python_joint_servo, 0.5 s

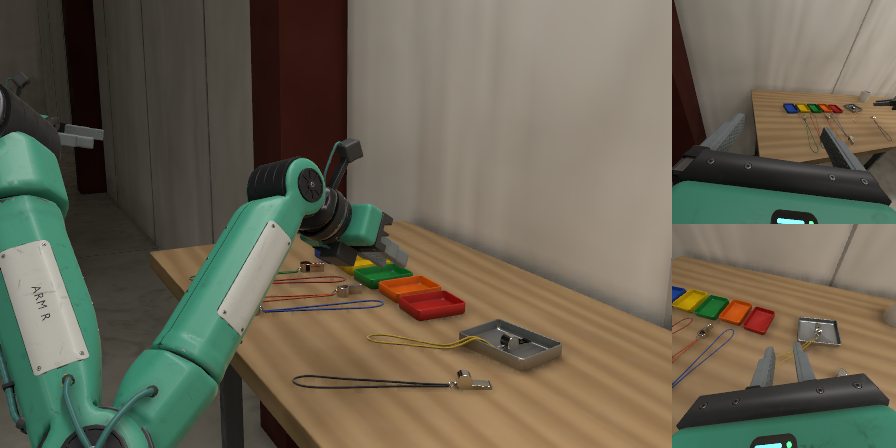R joints -35 35 62 135 -137 72 6, 345 -642 142, 71 -43 -56, -39 -90 20, 26. L joints 39 26 -29 114 -110 51 -14, 611 24 241, 44 -88 -17, -89 -45 1, 110. Torso joints 560. Camera -598 -885 436, 92 31 -25, 32 -95 0
right.servo_j([-0.617, 0.603, 1.089, 2.358, -2.394, 1.262, 0.102])
right.gripper.move(0.026)
left.servo_j([0.684, 0.454, -0.502, 1.998, -1.915, 0.898, -0.242])
left.gripper.move(0.110)
torso.move(0.560)

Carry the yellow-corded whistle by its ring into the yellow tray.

right.servo_j([-0.505, 0.748, 0.909, 2.196, -2.652, 1.451, 0.327])
